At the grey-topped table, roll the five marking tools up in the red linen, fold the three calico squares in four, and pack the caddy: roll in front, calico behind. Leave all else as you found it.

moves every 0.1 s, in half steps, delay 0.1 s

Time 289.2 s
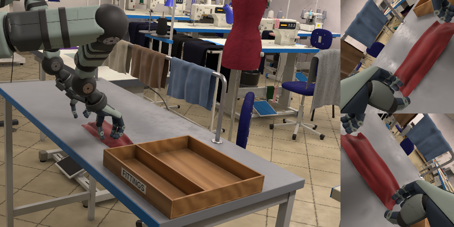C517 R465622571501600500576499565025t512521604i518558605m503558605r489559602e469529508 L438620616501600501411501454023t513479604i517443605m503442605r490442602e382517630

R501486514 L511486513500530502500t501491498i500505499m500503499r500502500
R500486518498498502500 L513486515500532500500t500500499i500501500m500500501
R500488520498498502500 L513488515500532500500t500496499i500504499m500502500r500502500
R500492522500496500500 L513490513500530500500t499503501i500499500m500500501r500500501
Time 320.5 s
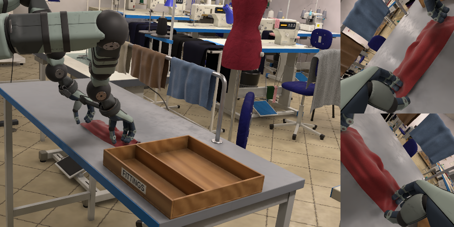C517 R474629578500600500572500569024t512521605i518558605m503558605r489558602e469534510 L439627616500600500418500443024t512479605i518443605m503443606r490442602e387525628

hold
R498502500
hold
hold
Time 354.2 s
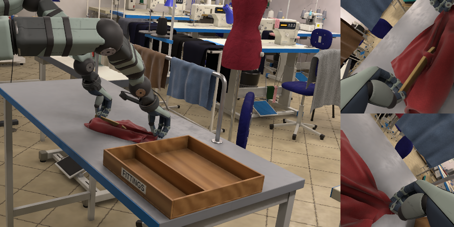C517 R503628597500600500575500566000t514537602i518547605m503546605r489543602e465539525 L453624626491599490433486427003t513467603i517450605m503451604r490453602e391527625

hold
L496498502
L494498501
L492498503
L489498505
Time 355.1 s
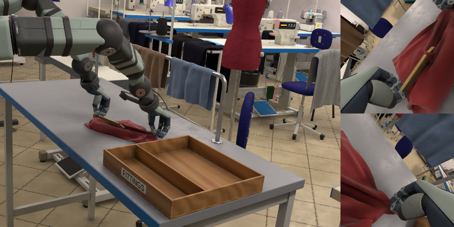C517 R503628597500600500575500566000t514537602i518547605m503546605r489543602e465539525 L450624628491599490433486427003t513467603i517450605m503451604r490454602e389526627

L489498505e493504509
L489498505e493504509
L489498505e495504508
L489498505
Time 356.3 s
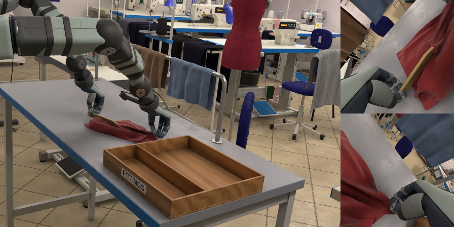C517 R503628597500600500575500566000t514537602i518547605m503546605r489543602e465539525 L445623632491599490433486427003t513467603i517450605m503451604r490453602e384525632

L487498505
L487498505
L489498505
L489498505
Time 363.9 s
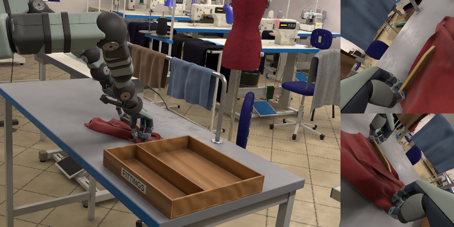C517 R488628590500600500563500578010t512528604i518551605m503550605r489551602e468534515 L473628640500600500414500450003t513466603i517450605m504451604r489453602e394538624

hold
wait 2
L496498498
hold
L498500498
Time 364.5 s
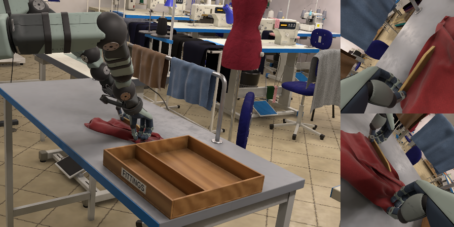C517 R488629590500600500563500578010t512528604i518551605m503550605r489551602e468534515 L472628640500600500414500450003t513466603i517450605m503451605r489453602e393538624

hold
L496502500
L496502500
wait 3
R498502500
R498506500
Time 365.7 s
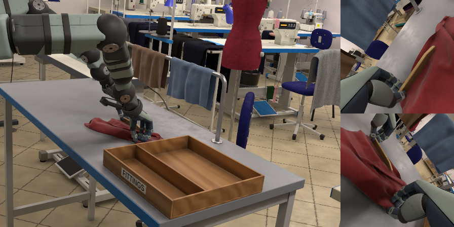C517 R488631589500600500563500578010t512528604i518551605m503550605r489551602e468536516 L473628640500600500414500450003t513466603i517450605m503451605r489453602e394538624

R498502500 Lt500486494m500503498
R498502500
R498502500
R498504500 Lt502484493m501504498
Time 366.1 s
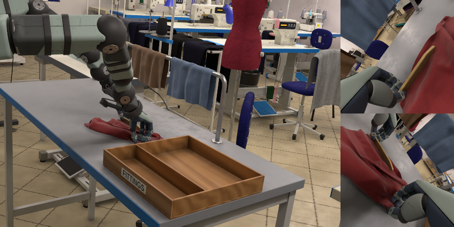C517 R488631590500600500563500578009t512528604i518550605m503550605r489551602e468536516 L472628640500600500414500450003t513466603i517450605m503451604r489453602e394538624

hold
R498502498t501500500
Ri500500501
Rm500501501
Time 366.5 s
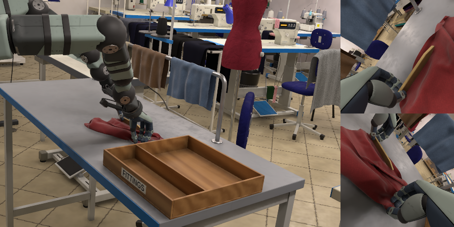C517 R488631590500600500563500578009t513528604i518550605m503550605r489551602e468536516 L472628640500600500414500450003t513466603i517450605m504451604r489453602e394538624

Rt501501500
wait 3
Rt499500500i500501500
hold
Ri500502500
Rm501501500
hold
Ri501502500
Rt500499500m500501500
hold
hold
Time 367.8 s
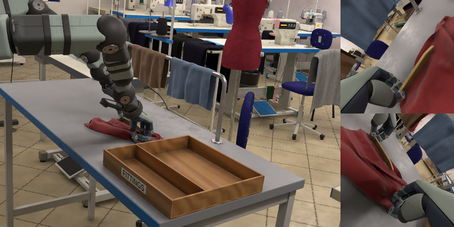C517 R488631590500600500563500578009t512529604i518550605m504550605r489551602e468536516 L472628640500600500414500450003t513466603i517450605m504451604r489453602e394538624

hold
Ri500501501m499501501
hold
Rt501503499i499500500r500498500
Rt501509498i499496499m500498499r500495500
Rt501511497i499495498m500497499r500495500
Rt501507498i500496499
Rt500502500i500499500r500498500
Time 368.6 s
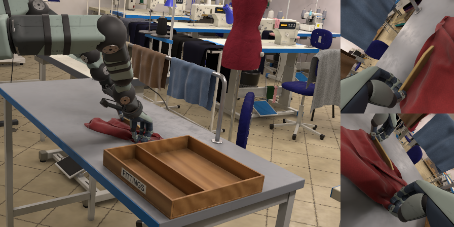C517 R488632590500600500563500578000t513536603i517547604m503549605r489547602e468536516 L472628640500600500414500450003t513466603i517450605m504451604r489453602e394538624

Rt500499500r500498500
Rt500498501i500501500
hold
Rt500498501
Rt500498501i500501501m500501501
Rt499497501
hold
Rr500499500
L498502500
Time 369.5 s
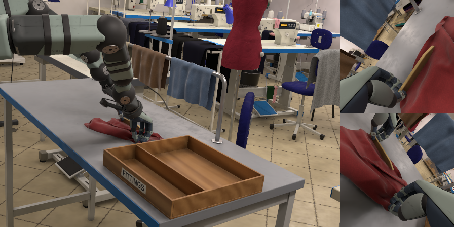C517 R488631590500600500563500578002t513533604i517547605m503548605r489544602e468536516 L472628640500600500414500450003t513466603i517450605m504451604r489453602e394538624

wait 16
R496502498498502502500
R493502493494504503500
R489502491493504505500
R487502489496504504500
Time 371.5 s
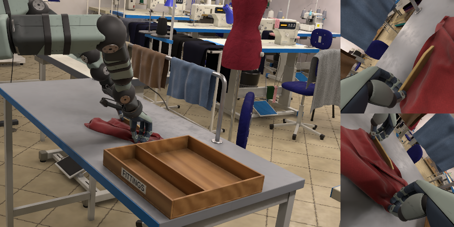C517 R488631589498600498564503577003t513532604i517548605m503548605r489543602e468535517 L472628640500600500414500450003t513466603i517450605m504451604r489453602e394538624

R487502487498506502500
R487502487498506500500
R487502487500506500500
R489502487500506500500
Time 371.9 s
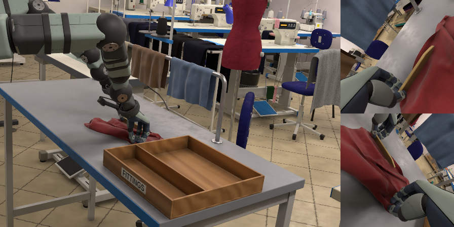C517 R485631587497600497567504574004t513532604i517548605m503548605r489543602e468535516 L472628640500600500414500450003t513466603i517450605m504451604r489453602e394538624

R487502487500506500500
R487502487498506500500
R487502487498506502500
R489502487500506500500
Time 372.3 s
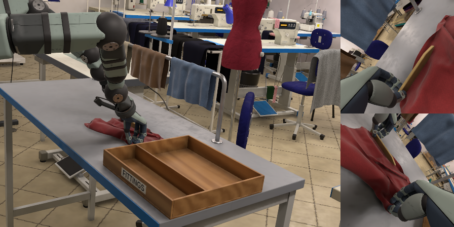C517 R483631584497600497570504571004t513532604i517548605m503548605r489543602e468534515 L472628640500600500414500450003t513466603i517450605m504451604r489453602e394538624

R489502487500506500500
R489502487
R487502489498504500500
R487502489498506500500
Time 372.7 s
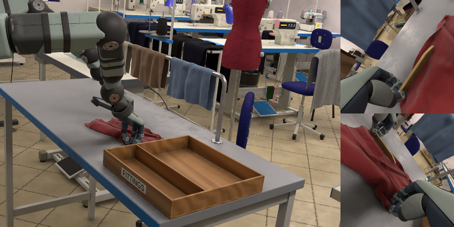C517 R481631582497600498573504569004t513532604i517548605m503548605r489543602e468533514 L472628640500600500414500450003t513466603i517450605m504451604r489453602e394538624

R485502489500506500500
R487502489500506500500
R487502489500506500500
R485502490500506502500
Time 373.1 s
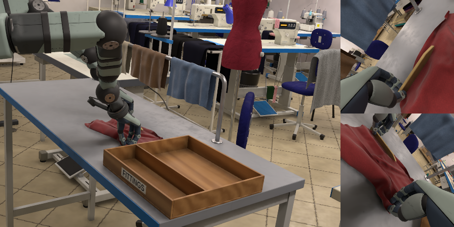C517 R479631580497600498576504565004t513532604i517548605m503548605r489543602e468533514 L472628640500600500414500450003t513466603i517450605m504451604r489453602e394538624

R487502493
R492502495498502500500
hold
hold
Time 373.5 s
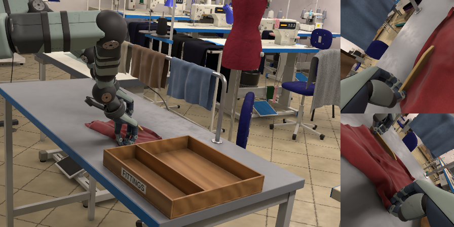C517 R477631579497600498577504563004t513532604i517548605m503548605r489543602e468533514 L472628640500600500414500450003t513466603i517450605m504451604r489453602e394538624

hold
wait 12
R498496498 L498498500
R498488498t500499500r500502500 L496492498
R500478500t500496500i500503500m500502500r500507500 L496486496
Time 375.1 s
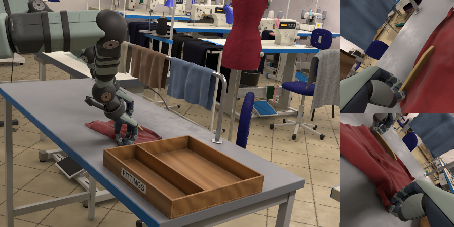C517 R477630579497600497577504563004t513532604i517548605m503548605r489543602e468532514 L472628640500600500414500450003t513466603i517450605m504451604r489453602e393538624

R500470500t500497500i500502500 L495480493
R500464500502498498500t500495500i500504500m500504500r500508500 L490480483
R502464498502498496500t500498500i500501500m500502500r500504500 L485482470
R506470499502498496500t500497500i500503500m500503500r500504500 L484484462500498500500
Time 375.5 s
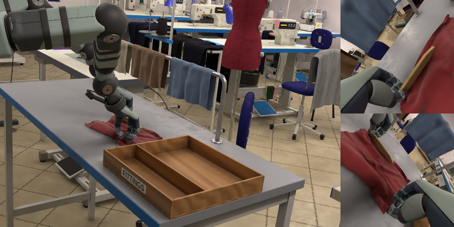C517 R478623579498600498577503564012t512527604i517552605m503552605r489552602e468528512 L471624637500600500414500450003t513466603i517450605m504451604r489453602e393533624

R508476499502496498500 L482488460
R510476497502494498500t500497500i500503500m500502500r500502500 L482492458500498502500
R513480495502492498500 L480498460
R510486497502494498500t500498500m500502500r500501500 L482502462
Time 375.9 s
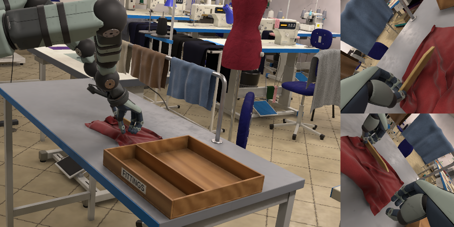C517 R480619578499600500574501567016t512525604i517554605m503554605r489554602e468525508 L467623628500600500414500448003t513466603i517450605m504451604r489453602e393529623

R506492497500496498500i500501500r500501500 L481504468
R504496498500496500500 L484504474
R502498498 L488502479500498500500
R500498498 L492502483
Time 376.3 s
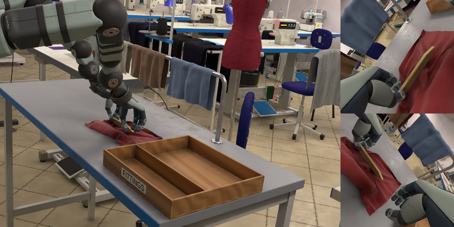C517 R482618578499600500572500569018t512524604i517555605m503555605r489555602e468524506 L464624622500600500415500448003t513466603i517450605m504451604r489453602e393529622

R500498498 L491500487
hold
hold
hold
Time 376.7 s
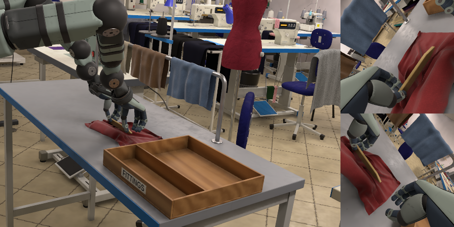C517 R482618578499600500572500569019t512524604i517555605m503555605r489555602e468524506 L464624620499600500415499448003t513466603i517450605m504451604r489453602e394528622

hold
L499498506
L503496510
L506496519500500498500
L510494525
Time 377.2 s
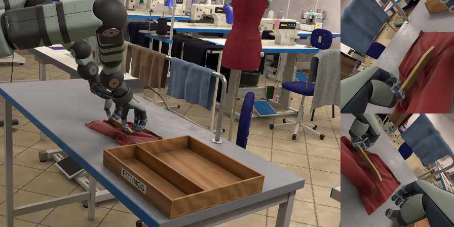C517 R482618578499600500572500569019t512524604i517555605m503555605r489555602e468524506 L465623623500600500415500448003t513466603i517450605m504451604r489453602e393529622

L511492531
L515490536
L514494538500502498500
L514500540
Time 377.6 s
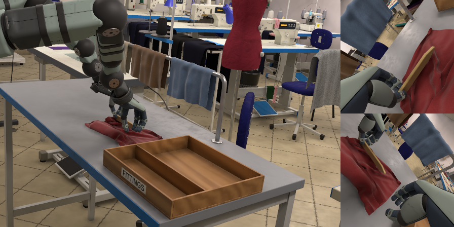C517 R482618578499600500572500569019t512524604i517555605m503555605r489555602e468524506 L468622630500600500414500448003t513466603i517450605m504451604r489453602e393530623

L514504540500502500500
L514504540500502500500
L512502537500502498500
L512500537502502496500
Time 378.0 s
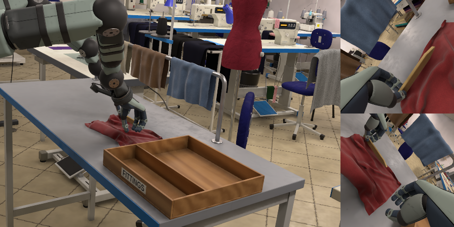C517 R482618578499600500572500569019t512524604i517555605m503555605r489555602e468524506 L472623639501600500414501450003t513466603i517450605m504451604r489453602e393533624

L511492533503500494500
L506484523503500492500
L500478516505500494500
L497476508503500494500
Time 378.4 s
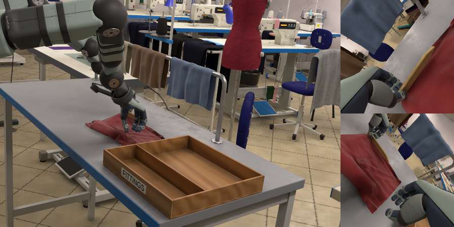C517 R482618578499600500572500569019t512524604i517555605m503555605r489555602e468524506 L474620644505600503414505450003t513466603i517450605m504451604r489453602e392533625

L496482504
L498486502502500498500
R498498500
R498498500500498500500
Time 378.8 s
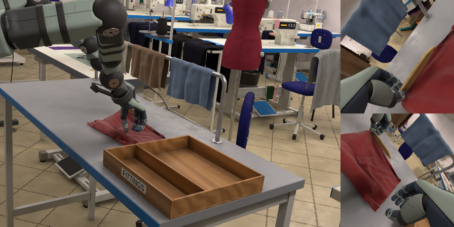C517 R482618578499600500572500569019t512524604i517555605m503555605r489555602e468524506 L474618645506600504414507450003t513466603i517450605m504451604r489453602e391531626

hold
hold
L496502498498500500500
L496508498498500502500
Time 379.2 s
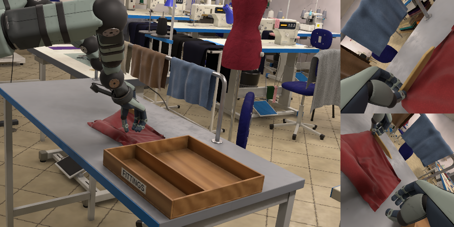C517 R482618578499600500572500570019t512524604i517555605m503555605r489555602e468524506 L474618645506600503414507450003t513466603i517450605m504451604r489453602e391532626

L498516500498500504500
L500522500498500504500
L498524498498500504500
L498522498498500504500
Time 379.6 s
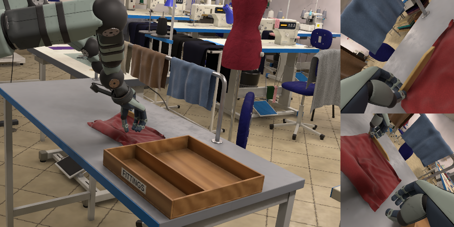C517 R482618578499600500572500570019t512524604i517555605m503555605r489555602e468524506 L474623645503600502413504450003t513466603i517450605m504451604r489453602e393535625

L498518500498500504500
L498514498498500504500
L498510500
L496506500
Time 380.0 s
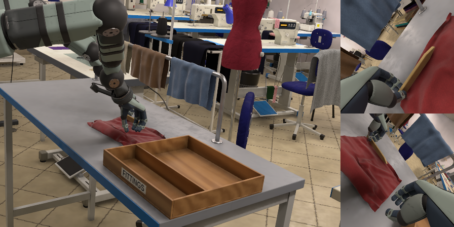C517 R482618578499600500572500570019t512524604i517555605m503555605r489555602e468524506 L474626645501600500413500450003t513466603i517450605m504451604r489453602e394539623

L496504500
hold
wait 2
Lt501492497i500505498m500502499r500501500
L496498500498500500500t501500500i500501500m500501500r500501500
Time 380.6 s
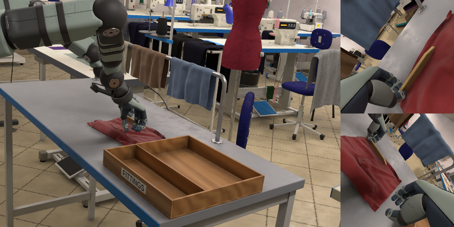C517 R482618578499600500572500570019t512524604i517555605m503555605r489555602e468524506 L474627645501600500413501450003t513466603i517450605m504451604r489453602e394539623

Lt500501500i500499500m500499500r500499500
L498498500m500499500
Lt499500500i500499500m500498500r500498500
Lt500501500i500499500m500498500r500498500
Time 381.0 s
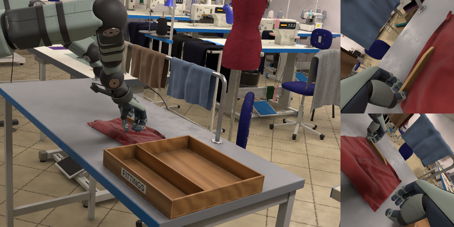C517 R482618578499600500572500570019t512524604i517555605m503555605r489555602e468524506 L474627645501600499413500450006t514468604i517448605m504450604r489452602e394539623

Lt500503500i500497500m500497500r500496500
Lm500498500r500497500
Lt500504500r500496500
Lt499504500m500499500r500496500
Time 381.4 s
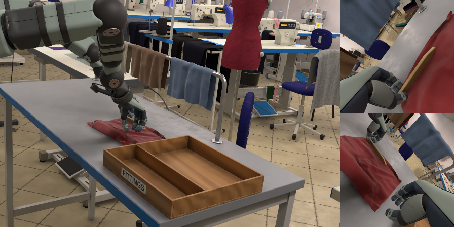C517 R482618578499600500572500570019t512524604i517555605m503555605r489555602e468524506 L474627645501600499413500450011t514471604i517446605m503447604r489449602e394539623

Lt499504500
Lt499503501m500499501
Lm500499501
hold
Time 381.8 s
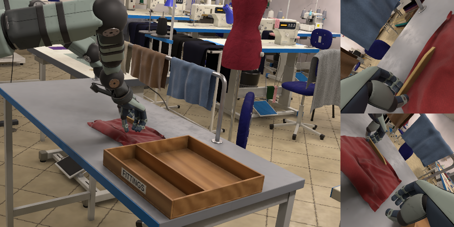C517 R482618578499600500572500570019t512524604i517555605m503555605r489555602e468524506 L474627645501600499413500450017t513475605i518445605m503446605r489445602e394539623

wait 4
L494498499
hold
hold
hold
L500498498
L502498496
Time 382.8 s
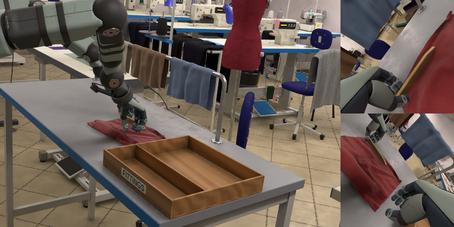C517 R482618578499600500572500570019t512524604i517555605m503555605r489555602e468524506 L474627645501600499413500450017t513475605i518445605m503446605r489445602e394539624

L503498494
L501498494
L499498494
hold
